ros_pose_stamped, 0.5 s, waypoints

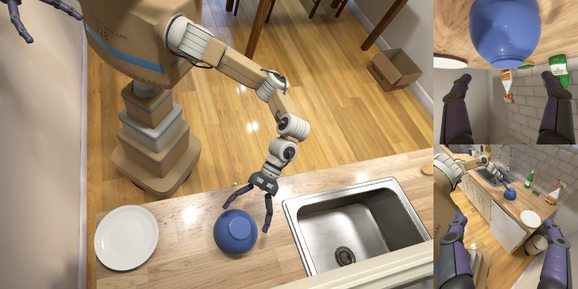R 281 13 1344, 2 90 -43, 99 5 14, 126, tips 0 -74 146, 0 74 147. L 330 682 1034, 82 4 -57, -3 100 2, 122, tips 0 70 147, 0 -69 148. Camera 571 613 1788, -47 -16 -87, -52 85 12
right_pose: {position: {x: 0.2814, y: 0.0130, z: 1.3442}, orientation: {x: -0.558, y: -0.637, z: -0.408, w: 0.341}}
right_gripper: {position: 0.1261}
right_thumb: {thumb_x: 0.0000, thumb_y: -0.0744, thumb_z: 0.1461}
right_index: {index_x: 0.0000, index_y: 0.0736, index_z: 0.1467}
left_pose: {position: {x: 0.3300, y: 0.6821, z: 1.0339}, orientation: {x: -0.008, y: 0.885, z: 0.017, w: 0.465}}
left_gripper: {position: 0.1223}
left_thumb: {thumb_x: 0.0000, thumb_y: 0.0702, thumb_z: 0.1473}
left_index: {index_x: 0.0000, index_y: -0.0687, index_z: 0.1484}

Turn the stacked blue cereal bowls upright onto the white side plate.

right_pose: {position: {x: 0.2813, y: 0.0131, z: 1.3442}, orientation: {x: -0.557, y: -0.638, z: -0.409, w: 0.341}}
left_pose: {position: {x: 0.3594, y: 0.6848, z: 1.0000}, orientation: {x: -0.010, y: 0.883, z: 0.018, w: 0.469}}
left_gripper: {position: 0.1140}
left_thumb: {thumb_x: 0.0000, thumb_y: 0.0653, thumb_z: 0.1458}
left_index: {index_x: 0.0000, index_y: -0.0639, index_z: 0.1464}
